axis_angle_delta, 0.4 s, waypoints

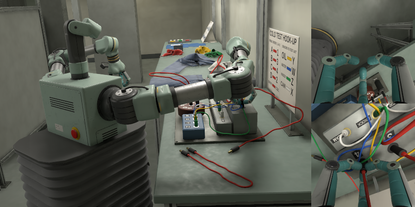R 554 -358 128, 8 -2 -100, 93 -35 8, 10, tips 0 -12 131, 10 8 131, -13 8 132. L 472 293 151, 25 4 -97, 74 64 22, 22, tips 0 19 133, 17 -9 133, -16 -10 133. Base. Camera -647 -985 561, 70 65 -29, 66 -75 -8

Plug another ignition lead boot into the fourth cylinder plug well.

right position: -0.1 0.0 -0.1; rotation: 0.21 0.97 0.11 0.7; gripper: 0.0; thumb: 0.0 1.7 -1.4; index: -2.2 -1.5 -2.2; middle: 2.6 -1.4 -2.3
left position: 0.1 -0.1 0.0; gripper: 2.3; index: 0.0 0.0 0.0; middle: -0.1 0.0 0.0
base: 0.0 0.0 0.0
